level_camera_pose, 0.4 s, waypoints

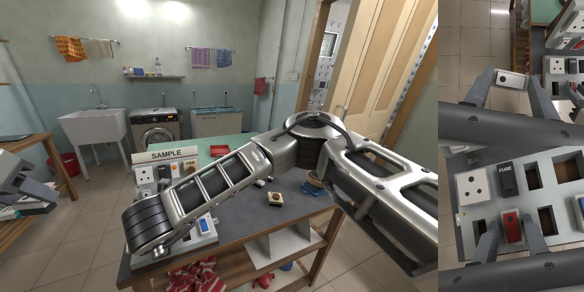R -138 357 257, -19 84 51, 94 0 34, 34. L -343 191 209, -8 85 52, 99 0 14, 49. Base. Camera 408, 0 39 92, 100 0 0
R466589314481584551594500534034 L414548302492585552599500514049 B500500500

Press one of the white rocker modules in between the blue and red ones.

R466586314482584551594500534034 L416549303494585552599500510039 B501500501
